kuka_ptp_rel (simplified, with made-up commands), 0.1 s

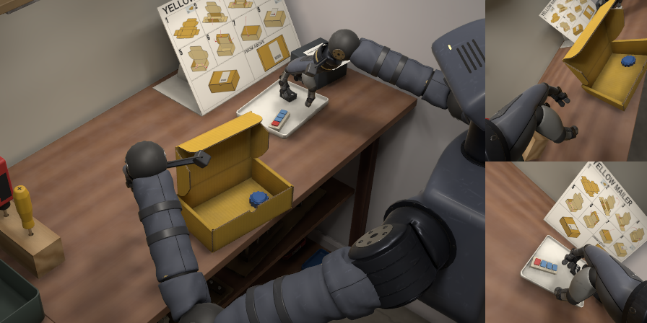R joints 47 43 -35 80 44 -66 17, 670 -354 82, 4 -1 -100, 100 2 4, 49, tips 15 15 124, 24 79 126, 7 79 126, -10 40 66, -21 39 59. L joints 48 33 -25 95 57 -87 -8, 603 209 156, 0 -1 -100, -79 62 0, 50, tips 15 -14 125, 23 -79 125, 6 -80 125, -10 -40 66, -21 -39 59. Torso joints 665. Base. Camera -269 970 1227, 49 -58 -64, -76 -65 1

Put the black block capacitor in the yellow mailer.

R: PTP_REL {A1 3.32, A2 -2.40, A3 -0.17, A4 -8.06, A5 0.16, A6 1.37, A7 -2.96}
R: GRIP(49.1)
L: GRIP(50.8)
